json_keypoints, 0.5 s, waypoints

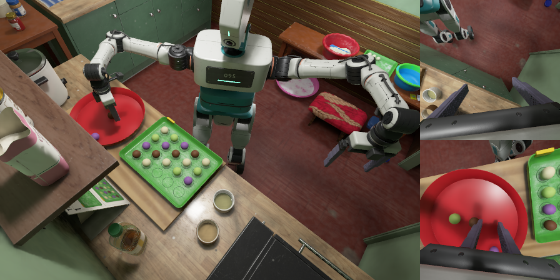R 286 -511 104, 0 0 -100, 80 60 0, 44. L 499 441 271, 0 0 -100, 0 100 0, 128. Base. Camera 918 -14 989, -53 -4 -85, -12 99 4
{"right": {"points": [285.6, -511.2, 224.5, 260.4, -530.6, 104.4, 311.4, -491.9, 104.6]}, "left": {"points": [498.5, 441.4, 390.9, 498.5, 515.2, 270.8, 498.5, 367.2, 271.0]}, "base": [0.0, 0.0, 0.000]}

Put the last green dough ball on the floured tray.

{"right": {"points": [198.4, -596.0, 210.7, 172.6, -615.6, 90.8, 223.7, -577.0, 90.6]}, "left": {"points": [498.6, 441.2, 390.8, 498.6, 515.2, 270.8, 498.6, 367.2, 270.8]}, "base": [-0.2, 0.0, 0.000]}
